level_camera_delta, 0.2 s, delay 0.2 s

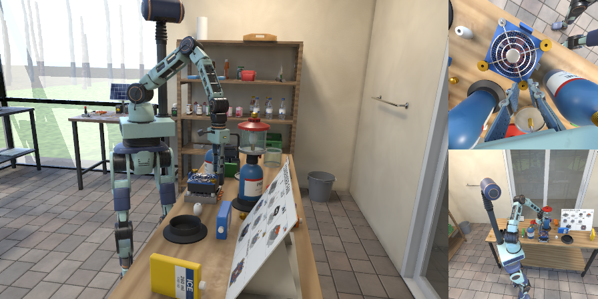R -18 450 1338, 0 100 0, -56 0 83, 24. Base. Camera 573, 1 26 97, 100 -3 0

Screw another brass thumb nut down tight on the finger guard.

R499499500500466500515
